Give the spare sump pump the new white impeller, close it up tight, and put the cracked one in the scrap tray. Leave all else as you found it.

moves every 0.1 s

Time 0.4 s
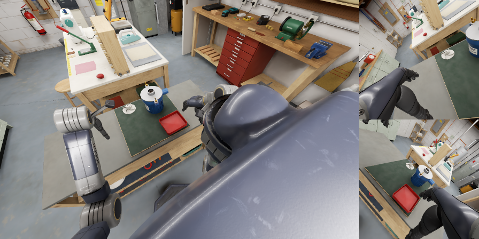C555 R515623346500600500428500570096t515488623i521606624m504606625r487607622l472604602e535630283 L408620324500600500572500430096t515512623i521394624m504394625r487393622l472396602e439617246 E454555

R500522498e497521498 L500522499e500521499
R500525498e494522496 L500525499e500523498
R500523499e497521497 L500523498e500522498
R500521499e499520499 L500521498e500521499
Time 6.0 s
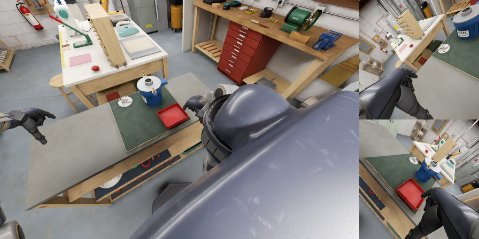C555 R516623346500600500428500570072t515488623i515605624m506544575r490540566l478539560e535631283 L365603313497600500525501403072t515512623i515395624m506456574r490460567l478461560e394596229 E454555

L461494462500505499500e476479462
L464495461500503499500e481480462
L469496462500502499500e485481465
L474496466500501499500e489483469
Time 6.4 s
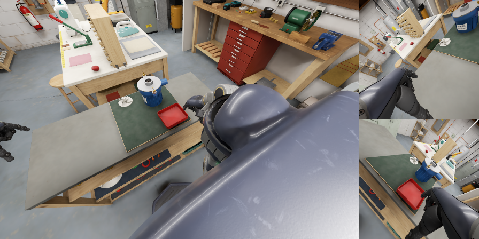C555 R516623346500600500428500570072t515488623i515605624m506544575r490540566l478539560e535631284 L350602297499600500521500402072t515512623i515395624m506456574r490460567l478461560e385588213 E454555

L479497470500501499500e493487475
L485497476500500499500e495489481
L490498484e497492487
L495499492e499496494
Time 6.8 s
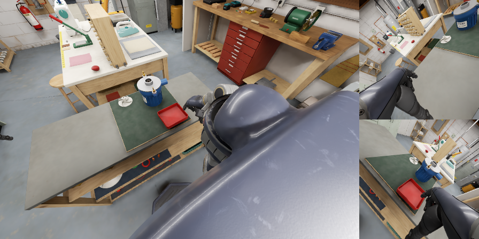C555 R516623346500600500428500570072t515488623i515605624m506544575r490540566l478539560e535631284 L343601289500600500520500402072t515512623i515395624m506456574r490460567l478461560e383583204 E454555

L499499497
hold
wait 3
L502499499
L503499499
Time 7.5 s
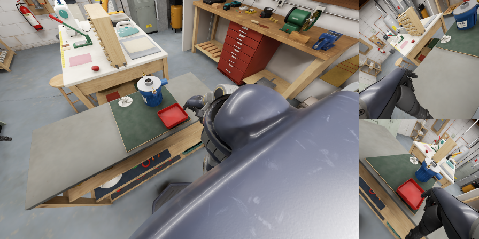C555 R516623346500600500428500570072t515488623i515605624m506544575r490540566l478539560e535631283 L343601288500600500520500402072t515512623i515395624m506456574r490460567l478461560e383583203 E454555

L502499499
hold
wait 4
B501500497
B502499490
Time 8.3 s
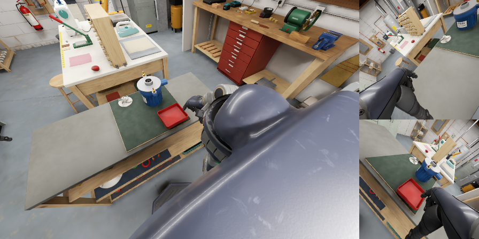C555 R515623346500600500428500570072t515488623i515605624m506544575r490540566l478539560e535631284 L344601288500600500521500402072t515512623i515395624m506456574r490460567l478461560e383583203 E454555

L501499500 B505498479
B508496467
B511495457
B513494448
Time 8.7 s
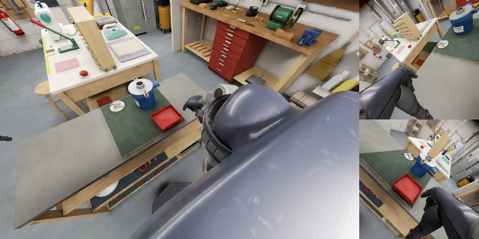C555 R515623346501600500428500570072t515488623i515605624m506544575r490540566l478539560e535631284 L343601288500600500521500402072t515512623i515395624m506456574r490460567l478461560e383583204 E454555

B515493440
B516492433
B517491428
B518491424
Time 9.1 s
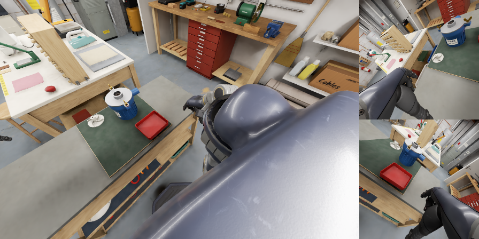C555 R516623346501600500428500570072t515488623i515605624m506544575r490540566l478539560e536631284 L344601288500600500520500402072t515512623i515395624m506456574r490460567l478461560e383583203 E454555

B518490422
B518490422
B518491424
B518491427
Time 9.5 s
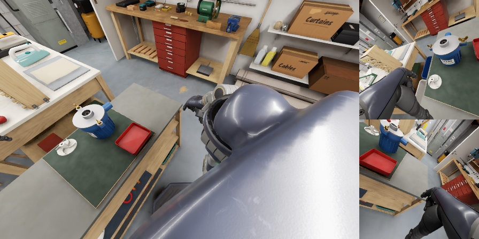C555 R516623346500600500428500570072t515488623i515605624m506544575r490540566l478539560e535631283 L344601288500600500520500402072t515512623i515395624m506456574r490460567l478461560e383583203 E454555

B517492431
B515493438
B513494446
B511494454
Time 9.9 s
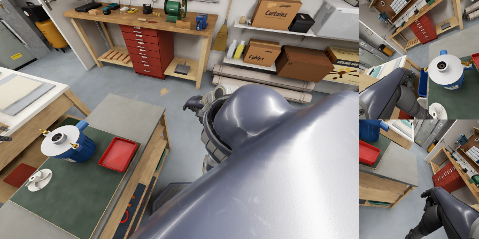C555 R516623346500600500428500570072t515488623i515605624m506544575r490540566l478539560e535631283 L344601288500600499520499402072t515512623i515395624m506456574r490460567l478461560e383583203 E454555

B508496464
B506497475
B503499486
hold
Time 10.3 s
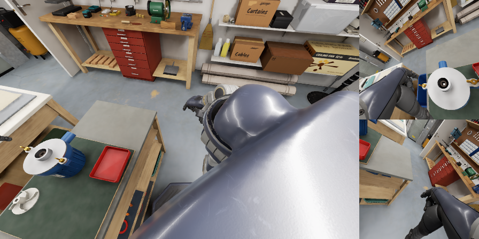C555 R516623346500600500428500570072t515488623i515605624m506544575r490540566l478539560e535631283 L344601288500600499520499402072t515512623i515395624m506456574r490460567l478461560e383583202 E454555

hold
hold
hold
hold
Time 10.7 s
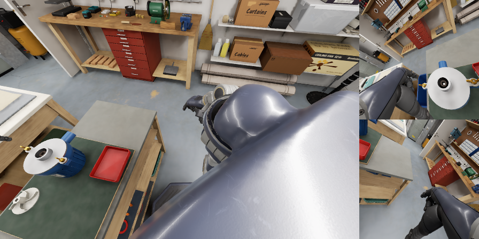C555 R516623346500600500428500570072t515488623i515605624m506544575r490540566l478539560e535631284 L344601288500600500521500402072t515512623i515395624m506456574r490460567l478461560e383583203 E454555

hold
L501499499
hold
hold
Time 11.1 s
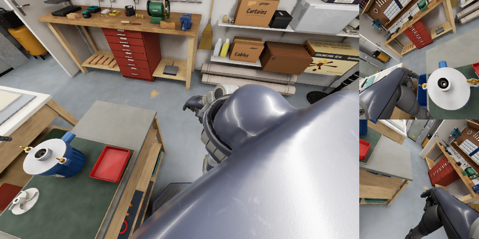C555 R516623346500600500428500570072t515488623i515605624m506544575r490540566l478539560e535631283 L344601288500600500521500402072t515512623i515395624m506456574r490460567l478461560e383583203 E454555

hold
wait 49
E502500
E517498
E543495
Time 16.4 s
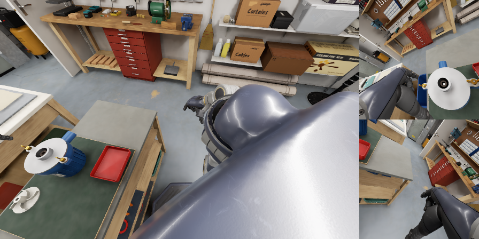C555 R517623345500600500429500571072t515488623i515605624m506544575r490540566l478539560e536631283 L345601291500600500519500402072t515512623i515395624m506456574r490460567l478461560e382583205 E455555

E575491
E606487
E630484
E647482
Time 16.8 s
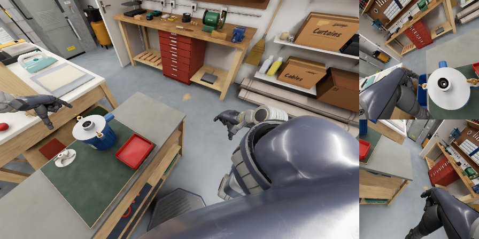C552 R559623329500600500462500593072t515488623i515605624m506544575r490540566l478539560e552632264 L378602345500600500479500402072t515512623i515395624m506456574r490460567l478461560e380584251 E478552

E653482
E650482
E636484
E612487
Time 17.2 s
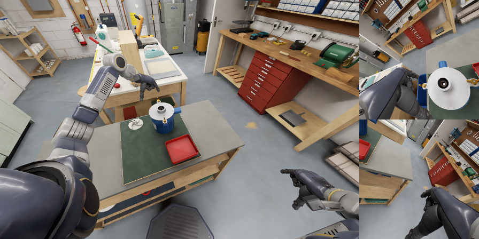C548 R603625272500600500526500597072t515488623i515605624m506544575r490540566l478539560e558633224 L469603394500600500424500435072t515512623i515395624m506456574r490460567l478461560e414585319 E515548

E581490
E547494
hold
hold
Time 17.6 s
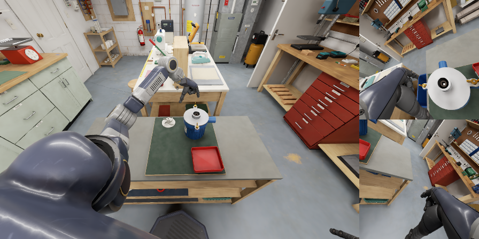C546 R610625241500600500552500586072t515488623i515605624m506544575r490540566l478539560e554634208 L515603395500600500409500458072t515512623i515395624m506456574r490460567l478461560e441585338 E531546

hold
hold
hold
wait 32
R495499505500499500500t500505502i500489502 L500504499t500495502i500511502
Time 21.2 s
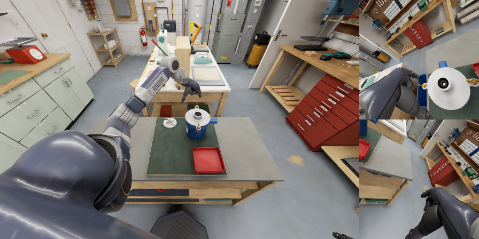C546 R610625240500600500552500585072t515488623i515605624m506544575r490540566l478539560e553634207 L516604395500600500409500459072t515512623i515395624m506456574r490460567l478461560e442585339 E531546

R490498513500498500500t500512502i500483502 L500511500t500488502i500517502
R483498524500496500500t500511501i500484501 L499519501t500489501i500516501
R477497533500495500500t500512500i500489500 L499524501t500488500i500511500
R472496539500494500500t500509500i500490500 L499522501t500491500i500510500
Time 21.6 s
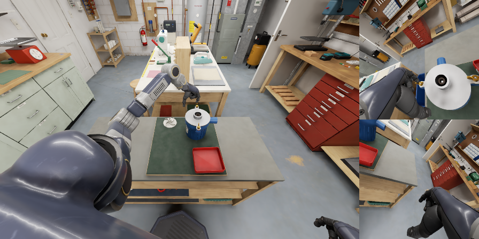C546 R602624252500600499547501588047t515502625i515586626m506544575r490540566l478539560e552634209 L516612396500600500409500459047t515498625i515414626m506456574r490460567l478461560e442590337 E531546

R471496541501493500500t500511500i500496500 L499515500t500489500i500505500
R471496541501493500500t500510500i500496500 L500506499t500490500i500504500
R471496541500493500500t500504500i500495500m500500499l500500499 Lt500496500i500505500r500499499
R472495541501494500500t501517498i502479497m500500497r500500498l501500498 Lt501483498i502521497m500500497r500500498l501499498
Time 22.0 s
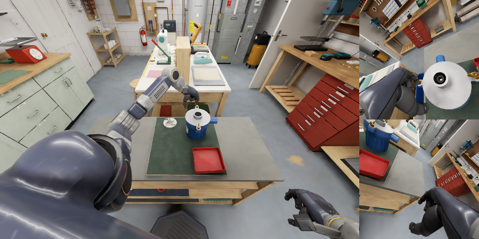C546 R589623271500600499537501593034t515512625i515578626m506544574r490540566l478539560e557634208 L516615396500600500409500459034t515488625i515422626m506456574r490460566l478461560e442592336 E531546

R472496541501494500500t500499500i500498500m500500499r500500501l501500500 L500499499t500501500i500502500m501500500r500499500l501500500
R472496541501493501500t499500500i500505500m500500501r500500501 Lt499500500i500495500m500500501r500500501
R471496542501493501500t499495500r500500501 Lt499505500i499489501r500500501l500500501
R471496542501494500500
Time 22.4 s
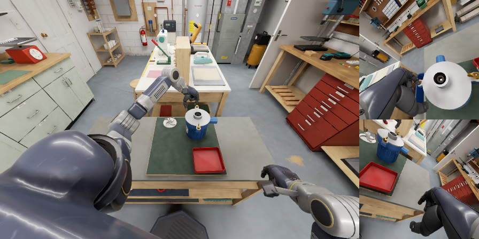C546 R576621290500600499528500596032t515515624i516579625m506544574r490540566l479539560e576629214 L516615396500600500409500459031t515485624i515422625m506456574r490460566l479461560e442592336 E531546

R471496541500494500500
R471495541500493501500e527481540
R471495542501493501500e520481540
R471496541501493501500e512482540
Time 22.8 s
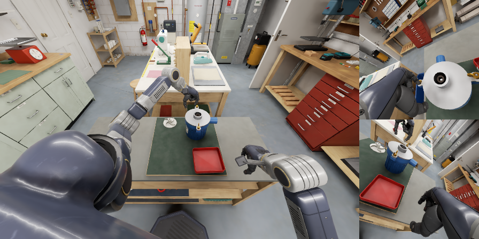C546 R564619308500600499518501598032t515515624i516579625m506544575r490540566l479539560e588621231 L516615396500600500409500459032t515485624i515421625m506456574r490460566l479461560e442592335 E531546

R472496541501493500500
R472496541501494500500
R472496541501494501500
R472496541501493501500
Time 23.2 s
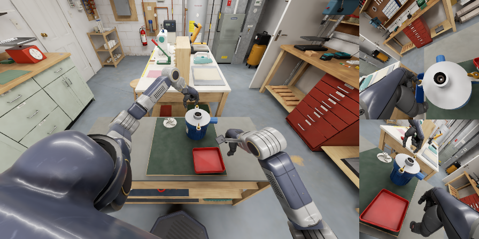C546 R551618327500600499508501600032t515515624i516579625m506544575r490540566l479539560e589613249 L516615396500600500409500459032t515485624i515421625m506456574r490460566l479461560e442592335 E531546

R472496541501493500500
R473496541501493500500
R473496541501493501500
R474496539501494501500
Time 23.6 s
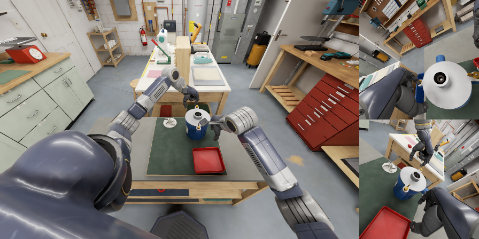C546 R539616346500600500498500600032t515515624i516579625m506544575r490540566l479539560e583604264 L516615396500600500409500459032t515485624i515421625m506456574r490460566l479461560e442592335 E531546

R476497536501494500500
R483497527501496500500
R490498517501497500500
R496499507
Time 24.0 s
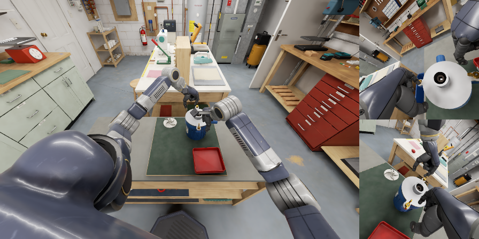C546 R532615356500600500492500600032t515515624i516579625m506544575r490540566l479539560e577598273 L516615396500600500409500459032t515485624i515421625m506456574r490460566l479461560e442592335 E531546

hold
hold
hold
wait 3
R501499498
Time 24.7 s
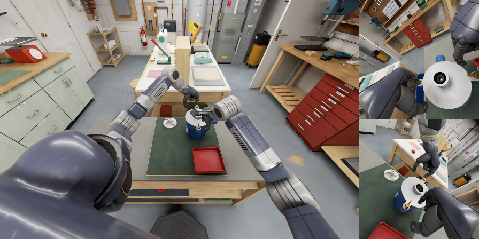C546 R532615357500600500492500600032t515515624i516579625m506544575r490540566l479539560e577598273 L516615396500600500409500459032t515485624i515421625m506456574r490460566l479461560e442592335 E531546

R501499497
R501499497
hold
hold
R500503498 L501503498
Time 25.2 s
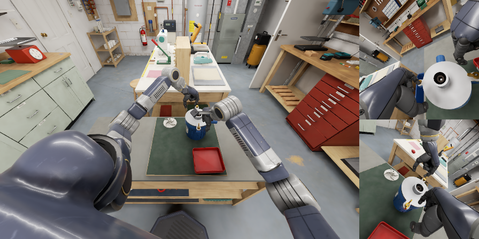C546 R532615356500600500492500600032t515515624i516579625m506544575r490540566l479539560e577598273 L516615396500600500409500459032t515485624i515421625m506456574r490460566l479461560e442592335 E531546

R500507498 L501507497
R501510498 L501510497
R501512498 L500511498
R501510498 L500510499
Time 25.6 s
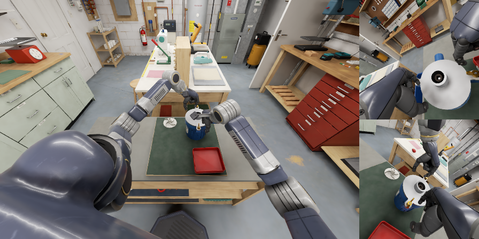C546 R532619356500600500492500600032t515515624i516579625m506544575r490540566l479539560e577600271 L516620395500600500409500459032t515485624i515421625m506456574r490460566l479461560e442594334 E531546

R499507498 L501507499
R493503498 L506503502
R487501497 L512501505
R484499496 L515499506
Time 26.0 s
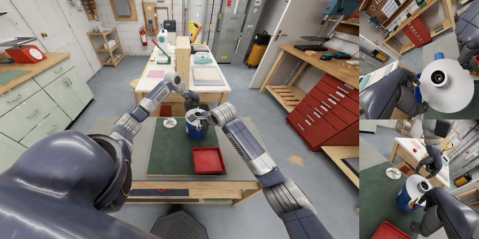C546 R529622356500600500492500600032t515515624i516579625m506544575r490540566l479539560e575601272 L519622397500600500409500459030t515485624i516425625m506456574r490460566l479461560e444594335 E531546

R483499496 L516499507
R480499497 L519499508i499494500e515489508
R479499498 L518499506i498493500
R491499501 L506499498
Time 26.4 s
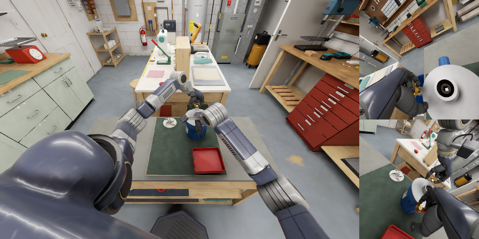C546 R521622355500600500493500600033t515515624i515581625m506544575r490540566l479539560e571601273 L526622400500600500409500459031t515485624i515422625m506456574r490460566l479461560e450591337 E531546

R506499502 L493499492i499495500
R508498491i500498500 L489498502i501500500
R502499478 L492499517i501502500
R500500473i500498500 L493499523i500503500
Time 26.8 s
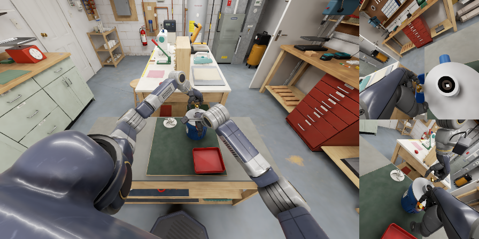C546 R523621352500600501492499600035t515514624i515584625m506544575r490540566l479539560e573603272 L523622402500600500409500459033t515486624i516419625m506456575r490460566l479461560e450590338 E531546

R501500475i500494500e508508491 L493499520
R497500489499500500500i500492500 L499499507i498502500
R496499505i499494500 L505498493
R507499506i500499500 L497498488i499503500
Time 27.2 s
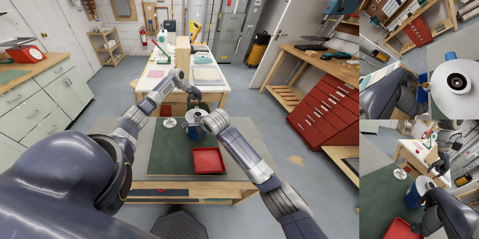C546 R522621348500600500492500600032t515514624i515578625m506544575r490540566l479539560e574603270 L523622406500600500409500459032t515486624i515420625m506456574r490460566l479461560e451588339 E531546

R521499500i500501500 L482499491i500501500
R527499498i500502500 L475499491
R525499498 L477499490i501505500e481505493
R509499495i498502500 L490500498i501507500
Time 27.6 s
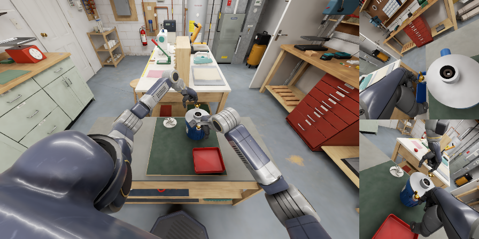C546 R531621348500600500492500600032t515515624i516578625m506544575r490540566l479539560e578605267 L514621403500600501409500458034t515486624i514418625m506456574r490460566l479461560e444592336 E531546

R493499495i499502500 L505500504i501506500
R492500508 L511499495i500501500
R499500522i501500500 L509498481i500499500
R501499525 L508499474
